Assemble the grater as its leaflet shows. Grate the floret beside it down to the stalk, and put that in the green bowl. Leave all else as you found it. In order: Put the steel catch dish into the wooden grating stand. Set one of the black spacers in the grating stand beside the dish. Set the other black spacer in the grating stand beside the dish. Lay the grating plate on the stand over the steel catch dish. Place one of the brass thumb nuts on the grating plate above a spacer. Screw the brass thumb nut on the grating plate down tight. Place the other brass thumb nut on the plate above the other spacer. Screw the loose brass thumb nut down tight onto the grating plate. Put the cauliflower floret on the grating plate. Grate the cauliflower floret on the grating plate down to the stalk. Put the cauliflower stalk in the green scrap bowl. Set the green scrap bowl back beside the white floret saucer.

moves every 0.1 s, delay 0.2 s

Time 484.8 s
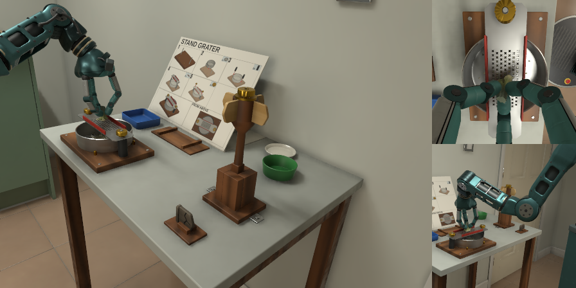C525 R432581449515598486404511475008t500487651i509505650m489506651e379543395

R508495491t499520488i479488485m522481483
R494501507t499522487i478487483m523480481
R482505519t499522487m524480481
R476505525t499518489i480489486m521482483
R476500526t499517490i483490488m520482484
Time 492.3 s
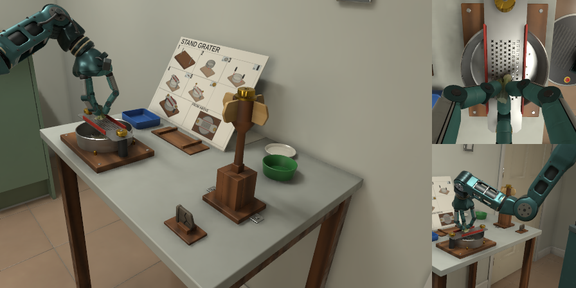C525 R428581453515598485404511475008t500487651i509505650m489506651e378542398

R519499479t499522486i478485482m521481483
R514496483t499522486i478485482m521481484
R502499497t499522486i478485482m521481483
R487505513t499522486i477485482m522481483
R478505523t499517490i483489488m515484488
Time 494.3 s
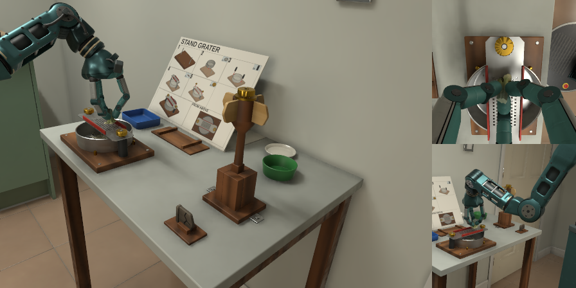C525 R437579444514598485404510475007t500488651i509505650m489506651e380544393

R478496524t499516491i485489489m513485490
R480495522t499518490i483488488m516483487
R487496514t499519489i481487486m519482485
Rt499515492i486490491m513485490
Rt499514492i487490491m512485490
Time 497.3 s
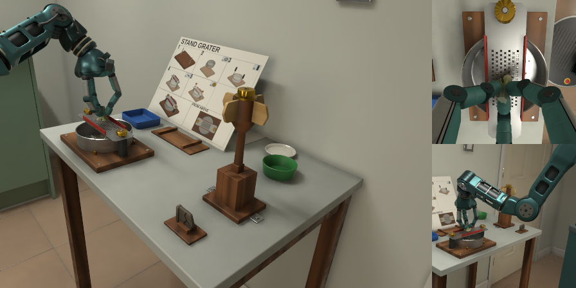C525 R431580450515598486404511475008t500487651i509505650m489506651e379543396

R509497490t499522486i478485482m521481483
R494502506t499522486i478484481m522480482
R482506519t499520488i480486485m519482485
R477503525t499515492i485489490m514484490
R477498525t499516491i485489490m514484490
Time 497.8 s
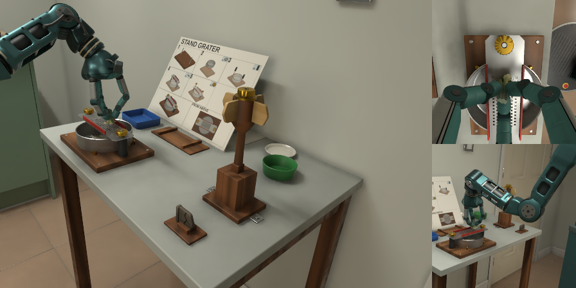C525 R435580446514598485404510475007t500488651i509505650m489506651e379543395

R477495524t499517490i484488488m516483487
R485498515t499519489i482487486m518482485
R499504501t499515492i486489490m513484489
R511508488t499515492i487489491m513485490
R517505481t499515492i487489491m513485490
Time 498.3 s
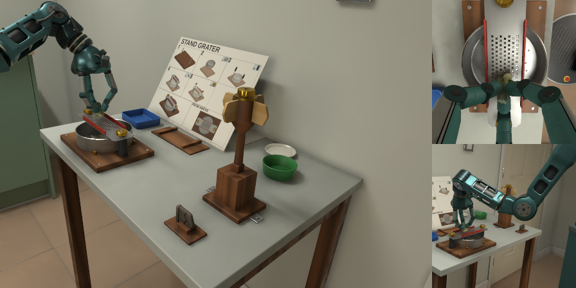C525 R426580456515598485404511475007t500488651i509505650m489506652e377542400

R520503478t499516491i486489490m514484489
R521504477t499518489i483487487m516483487
R521502478t499520488i481486485m518482486
R518497480t499522486i479485483m520481484
R509497490t499522486i478484482m521481483
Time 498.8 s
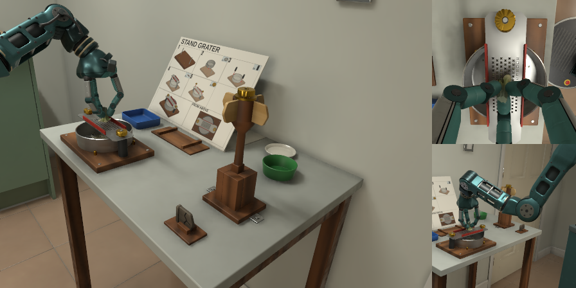C525 R433580448515598486404511474007t500487651i509505650m489506651e379543395

R494502506t499520488i480486485m519482486
R482506518t499521487i479485483m520481484
R476506524t499518490i482486486m518482485
R476501526t499520488i480485484m522480482
R477495526t499514493i486489490m515484488
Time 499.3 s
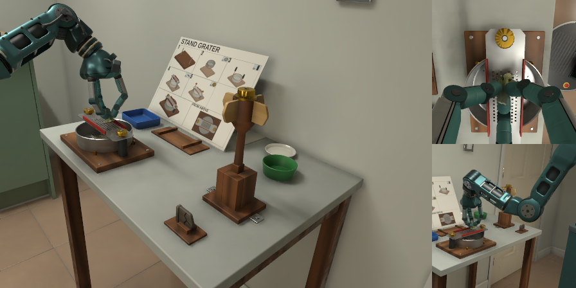C525 R433581448515598485404510475007t500488650i509505649m489506652e379543396

R485498516t499515492i484488489m517483486
R499504501t499516491i486489490m515484487
R511507488t499515492i488490491m513484489
R517505481t499515492i488490492m513485490
R520503478t499516491i486489490m514484489
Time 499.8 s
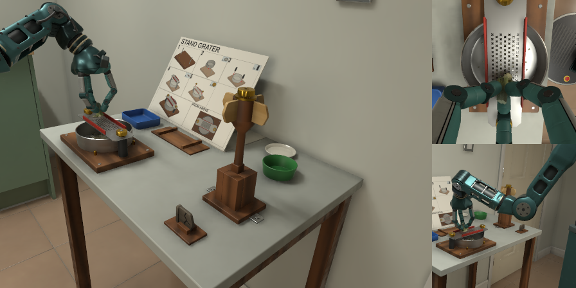C525 R426580455515598485404511475007t500487651i509505650m489506652e377542400

R521504477t499518489i483487487m518482486
R520502478t499521488i480486485m520481484
R518497480t499522486i478485483m522480482
R509497490t499522486i478484483m522480482
R495502506t499520488i481486485m520481484
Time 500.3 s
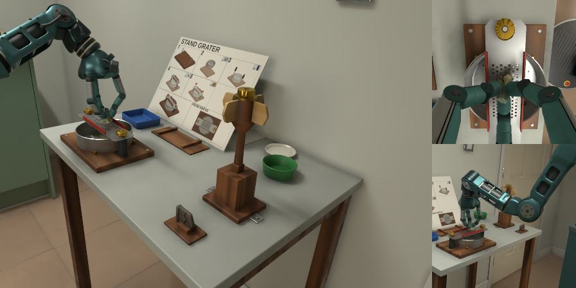C525 R435580446514598486404511475007t500488651i509505650m489506651e380544394

R482506518t499520488i480485484m521481483
R476505525t499517490i482487487m519482485
R476500526t499517490i484488489m518482485
R477495525t499515491i486489490m516483486
R482496519t499518489i483487488m519481484
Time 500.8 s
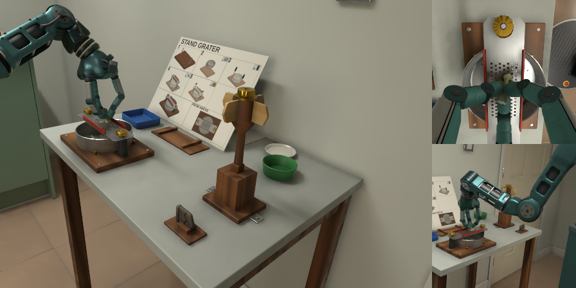C525 R431580450515598485404511475007t500488651i509505649m489507652e378542398

R491496510t499517490i485488489m517482486
Rt499515492i487489491m515484488
Rt499515492i487489491m515484488
Rt499515492i487490491m515484488
Rt499515491i487490491m515484488
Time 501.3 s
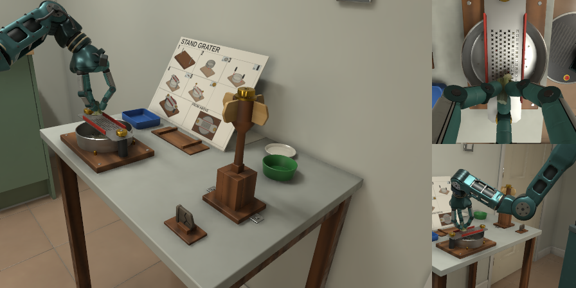C525 R425579457515598485404511475007t500488651i509505650m489506652e377541401

R501501499t499515492i487490492m514484489
R506505494t499515492i488490492m514484489
R511509489t499515492i488490492m514484489
R515507484t499515492i488490492m514484489
R518503481t499514492i488490492m514484489
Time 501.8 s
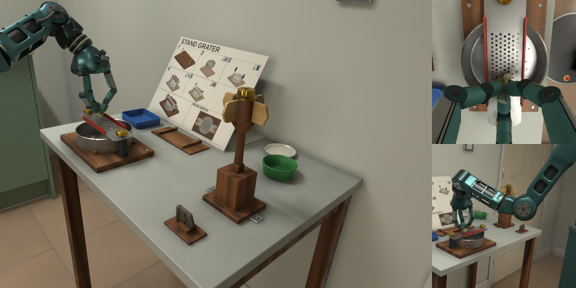C525 R426580455515598485404510475007t500488651i509505650m489506652e377542400

R520504478t499516491i486489490m516483487
R521504477t499518489i483487487m518482485
R519500478t499521487i480486484m521480482
R515496483t499522486i479485483m522480482
R502499498t499522486i478485483m523480482
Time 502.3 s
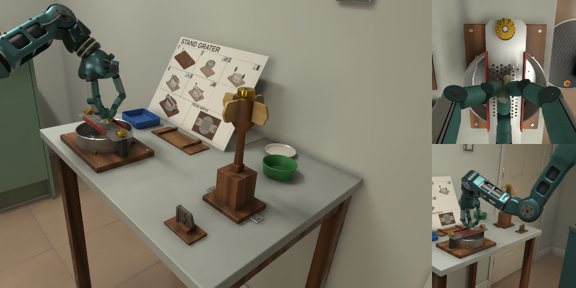C525 R435580446514598486404511475007t500488651i509505650m489506651e379543395

R487505513t499520488i481486486m520481484
R478505523t499519489i482487487m519482485
R476501525t499516491i486489490m515483488
R477497525t499517490i485488489m517483486
R480496521t499519489i482487487m520481483
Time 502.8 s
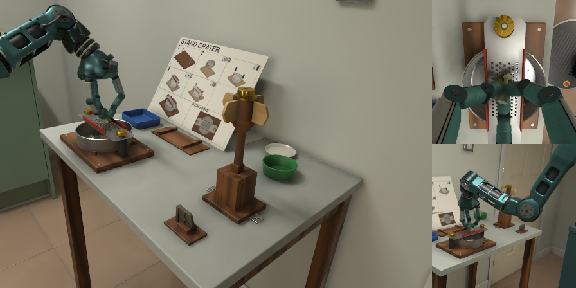C525 R432580449515598485404511475007t500488651i509505650m489506652e379543395

R492501509t499521487i480486485m523480481
R505507495t499516491i486489490m516483487
R515507484t499515492i487489491m515483488
R519503479t499515491i487489491m515483488
R521504477t499518489i484488488m518482485
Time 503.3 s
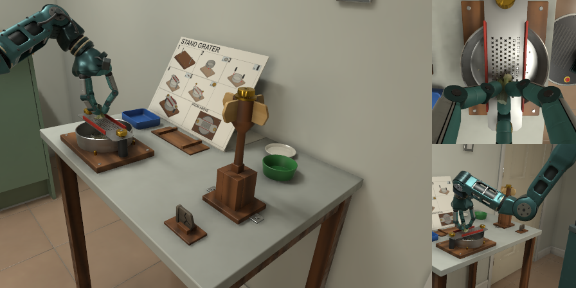C525 R428581454515598485404511474007t500488651i509505650m489506651e378542399

R521503477t499520488i481486486m521481484
R519499479t499523486i478485483m523480482
R515496483t499522486i478485483m523480482
R501499498t499522486i478485483m523480481
R487505513t499521487i479485483m523480481
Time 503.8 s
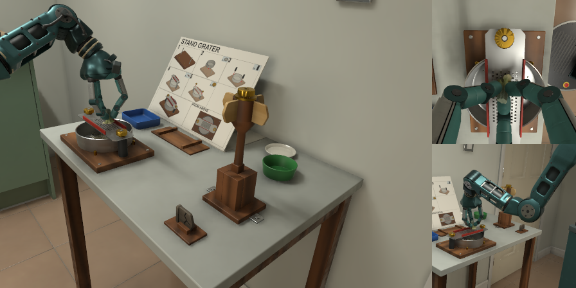C525 R437579444514598485404510475007t500488651i509505650m489506651e380544393

R478505523t499516491i485488489m517483487
R477501525t499515492i487489491m514484489
R478496524t499515492i487489491m515484489
R480495521t499517490i484488489m518482486
R492501509t499519488i482487486m520481483
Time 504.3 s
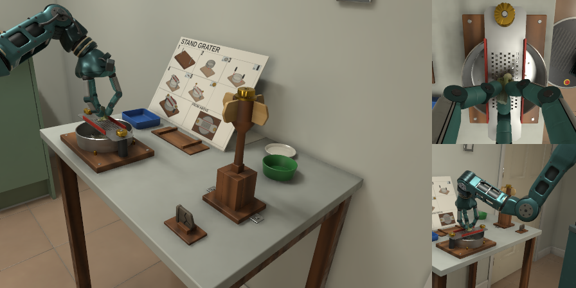C525 R428580453515598485404511475007t500488651i509505650m489507652e378542398

R506507495t499515492i487490491m514484489
R515508483t499514492i488490491m514484489
R518503479t499514492i488490492m514484489
R520504477t499517490i485488489m517483487
R521503477t499519488i481487486m520481484
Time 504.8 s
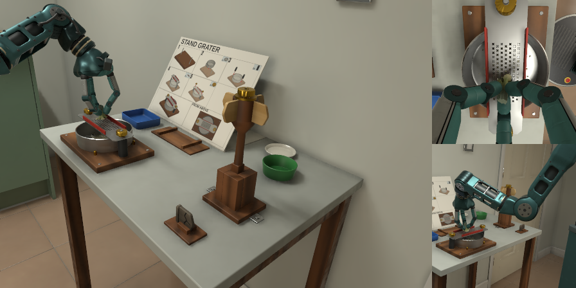C525 R430580451515598486404511474007t500488651i509505650m489506651e378543397

R519499479t499522486i478485483m522480482
R515496483t499522486i478485482m522480482
R502499498t499522486i478485482m523480481
R488505512t499520488i481486485m520481484
R479505522t499518489i482487486m519482485
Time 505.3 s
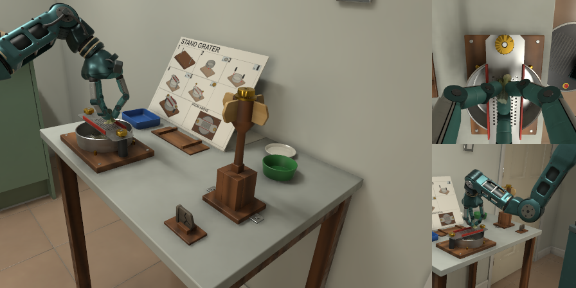C525 R438579443514598485404510475007t500488651i509505650m489506651e380544393

R476501525t499516491i486489490m515484488
R477496525t499516491i486489490m515484488
R480496521t499518490i483488488m519482485
R492501508t499520488i480486485m521481482
R506506495t499515491i486489490m516483488
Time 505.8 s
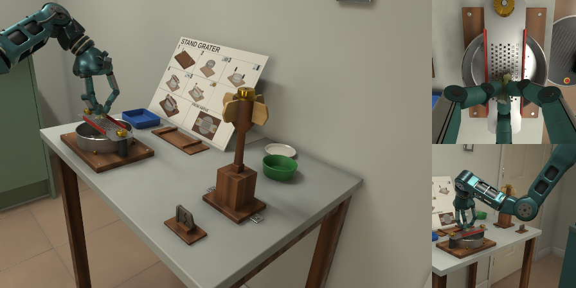C525 R427580454515598485404511475007t500488651i509505650m489506652e378542398

R515507484t499515491i486489490m515484488
R519503480t499515491i486489490m515484488
R520504477t499518490i483488488m518482486
R521503477t499520488i480486485m521481484
R519499479t499522486i478485482m523480482
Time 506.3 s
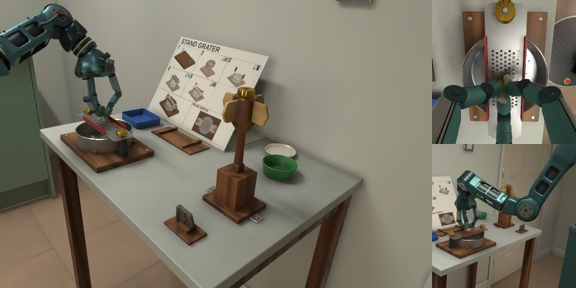C525 R431580450515598486404511475007t500488651i509505650m489506651e379543397

R515496483t499522486i478485482m522480482
R502499497t499522486i478485482m523480481
R487505512t499520488i481486485m520481484
R479505523t499516491i486489490m515484489
R477501525t499516491i486489490m515484489
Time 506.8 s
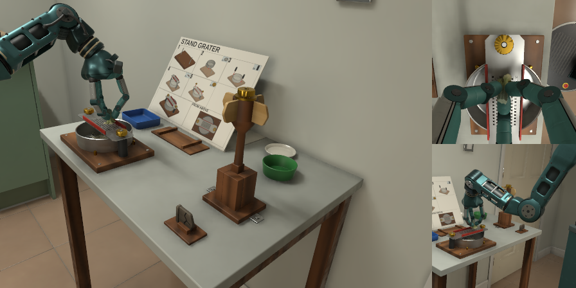C525 R435580445514598485404510475007t500488651i509505650m489506651e380544394

R477496525t499516491i486489490m515484488
R479495522t499518490i483488488m519482485
R487496514t499520488i481486485m521481482
Rt499515492i486489491m515484488
R499499500t499515492i486489491m515484488
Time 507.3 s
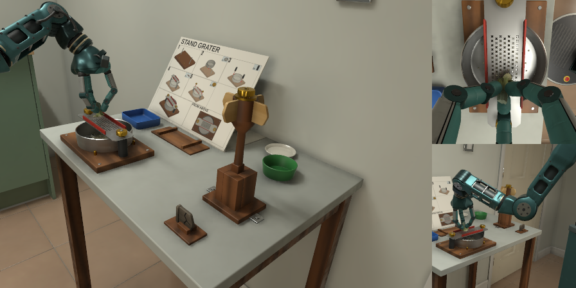C525 R425579456515598485404511475007t500488651i509505650m489506652e377542400

Rt499515491i486489490m515484488
Rt499515491i486489490m515484488
Rt499515492i486489491m514484489
R503503497t499515492i487489491m514484489
R508508492t499515492i487489491m514484489
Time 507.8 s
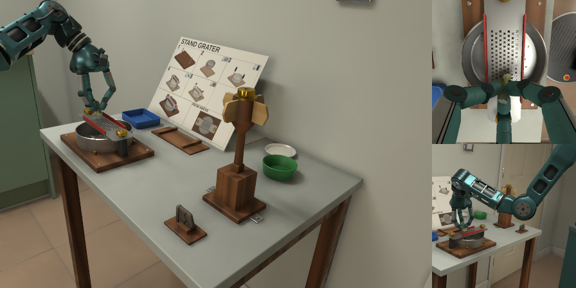C525 R425579456515598485404510475007t500488651i509505650m489506652e377541401

R514509486t499515492i487490490m514484489
R517505482t499514492i487490491m514484489
R519504478t499515491i486489490m515484488
R521504477t499518490i483487488m518482486
R520502478t499521487i480486484m521481483
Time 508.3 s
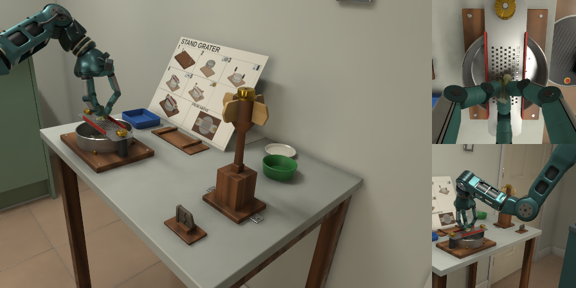C525 R431580450515598486404511475008t500487651i509505650m489506651e379543396

R518497480t499522486i478484482m522480482
R508497491t499522486i477484482m523480482
R494502506t499522486i478485482m523480481
R482506519t499520488i480486485m520481484
R476506525t499515492i484488489m516483487
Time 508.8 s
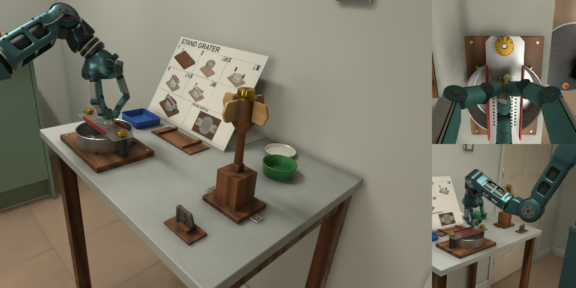C525 R437579444514598485404510475007t500488651i509505650m489506651e380544393

R475501526t499518490i482487487m520481484
R478494525t499515492i486489490m516483487
R485497515t499516491i485489489m517483486
R499504501t499518489i483487487m519482484
R511508488t499515492i487490491m515484488
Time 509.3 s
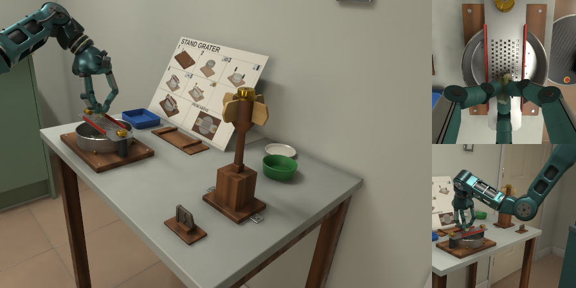C525 R426579455515598485404511474007t500488651i509505650m489506652e378542399

R518505482t499514492i487490491m514484488
R519502479t499515491i486489490m516484487
R521503477t499518489i483487487m519482485
R520501478t499521487i479486484m522480482
R518496480t499522486i478485482m523480481
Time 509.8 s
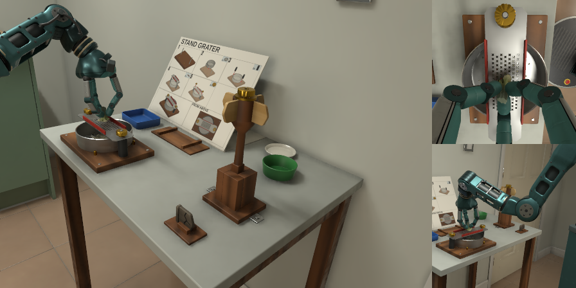C525 R432581449515598486404511474007t500488651i509505650m489506651e379543396

R509496490t499522486i478485482m523480482
R494501506t499522486i478485482m523480481
R482506518t499519489i481486486m521481484
R476506525t499516491i483488488m518482485
R476500526t499516491i485489490m517483486
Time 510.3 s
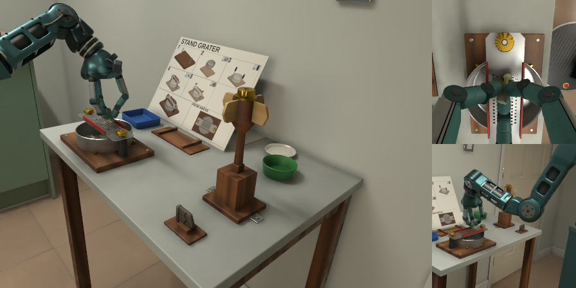C525 R434580446514598485404510475007t500488650i509505649m489506652e379543395

R477494525t499515492i486489491m516483488
R485498516t499517490i483488488m519482485
R499504502t499516491i485489489m517483486
R511507488t499515492i486489491m516483488
R518505481t499515492i486490491m515484488
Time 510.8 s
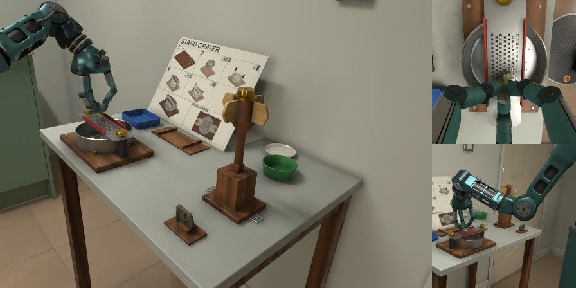C525 R426580455515598485404511475007t500488651i509505650m489506652e377542400

R520504478t499516491i485489490m517483487
R521504477t499518489i482487487m519482485
R520502478t499521487i480486484m521481482
R518497480t499522487i478485483m522480482
R509498490t499522486i478485482m523480481
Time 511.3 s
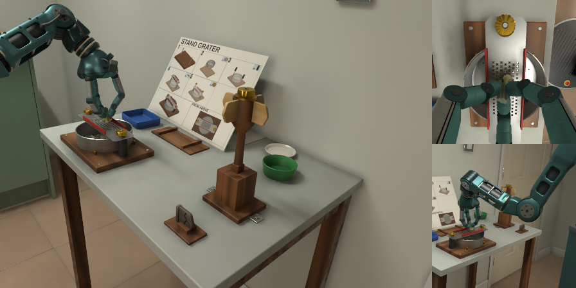C525 R435580446514598486404511475007t500488651i509505650m489506651e380544394

R494502506t499520488i481486485m520481484
R482506518t499520488i479486484m522480482
R475506525t499520488i478485484m524479480
R475501526t499521487i479486484m524479479
R477494525t499516491i485489489m518482485
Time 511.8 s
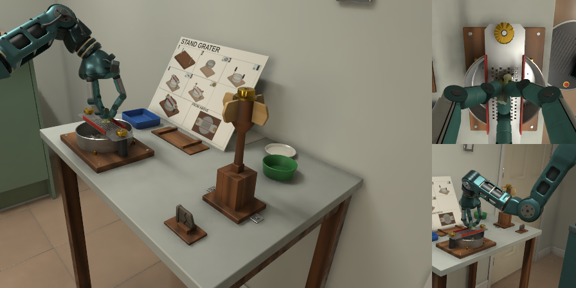C525 R433581448515598485404510475007t500488650i509505649m489506652e380543395

R485497516t499515492i485489489m518482485
R499504501t499515492i486490491m517483487
R511508488t499515492i487490492m515483488
R517505481t499515492i488490492m515484488
R520502479t499515492i487490491m516483487
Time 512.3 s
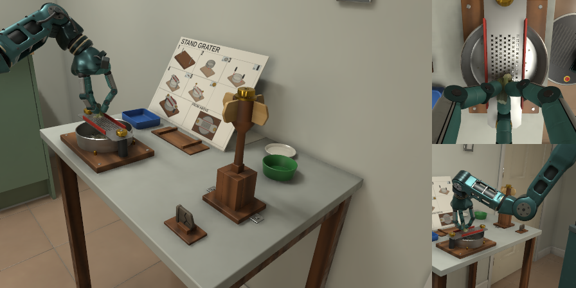C525 R427581455515598485404511474007t500488651i509505650m489506652e377542400

R522503477t499517490i484489488m518482485
R521501478t499519489i482487487m519482485
R518496480t499520487i480486485m521481483
R509497490t499521487i479486484m522480483
R494502506t499519489i482487487m520481485
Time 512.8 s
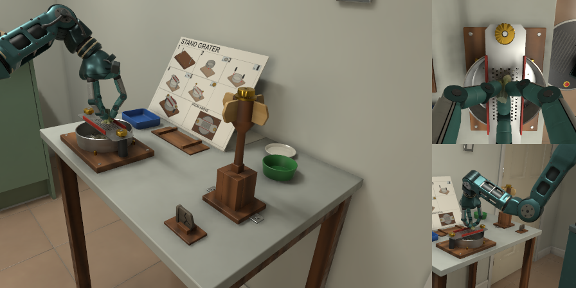C525 R436580445514598486404510475007t500488651i509505650m489506651e380544394

R481506519t499516491i485489490m517483487
R475506525t499517491i483488488m520481484
R476501526t499519488i481487486m523480480
R478494525t499514493i487490492m516483487
R482495519t499514493i487490491m517483486
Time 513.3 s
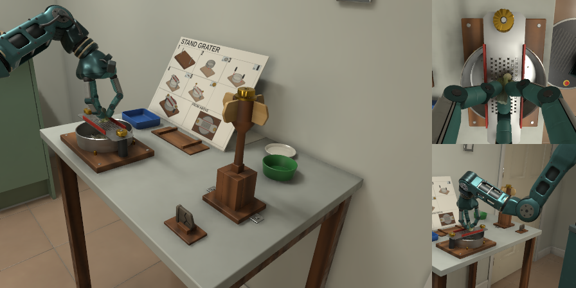C525 R431581450515598485404511475007t500488651i509505650m489507652e379543396

R491497510t499514492i488491492m515484487
Rt499513493i489492493m514484488
R500499500t499513493i490492494m513485489
Rt499512493i490492494m513485489
Rt499512494i491492494m513485490
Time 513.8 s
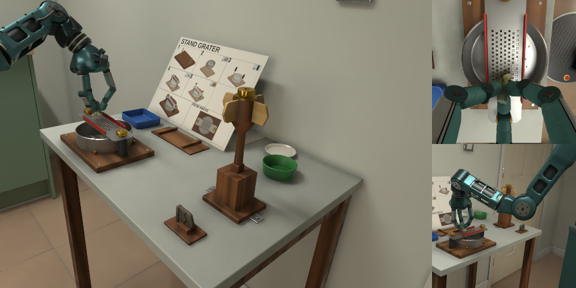C525 R425579457515598485404511475008t500488651i509505650m489507652e377541401

Rt499512494i491492494m513485490
R500499500t499512494i491492494m513485490
R500496500t499512494i491493494m513485490
R500492500t499512494i491493494m513485490
R500485500497501500500t499512494i491493494m512485490
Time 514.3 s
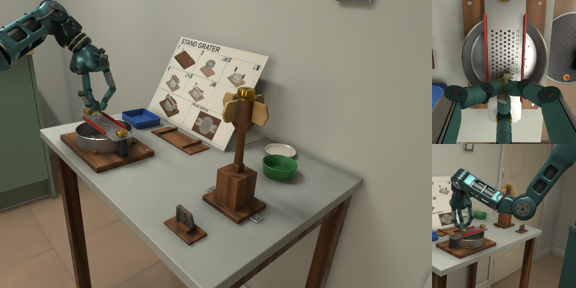C525 R425578457515598485404510475008t500488651i509505650m489507652e377541401

R501480501493502501500t499512494i491493495m512486490
R501476502485502502500t499512494i492493495m512486490
R501475503479503502500t499511494i492493495m512486490
R500476503476504502500t499511494i492493495m512486491
R500480502477504502500t499511494i492493495m512486491
